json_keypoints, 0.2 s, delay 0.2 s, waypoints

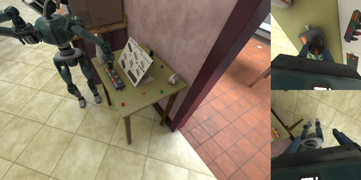R 279 -139 360, -1 0 -100, 0 -100 0, 110. L 416 411 86, 0 0 -100, 41 91 0, 41. Base. Camera 1412 316 907, -59 21 -78, 33 94 1
{"right": {"points": [280.7, -139.7, 479.8, 279.3, -74.3, 360.0, 279.3, -204.3, 359.6]}, "left": {"points": [416.0, 410.7, 205.6, 428.5, 438.6, 85.6, 403.2, 382.9, 85.7]}, "base": [0.0, 0.0, 0.000]}

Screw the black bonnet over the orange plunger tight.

{"right": {"points": [279.2, -138.7, 480.0, 279.2, -73.4, 360.1, 279.1, -203.4, 359.9]}, "left": {"points": [414.8, 411.0, 206.0, 438.2, 427.7, 86.0, 391.3, 394.6, 86.0]}, "base": [0.1, 0.0, 0.000]}
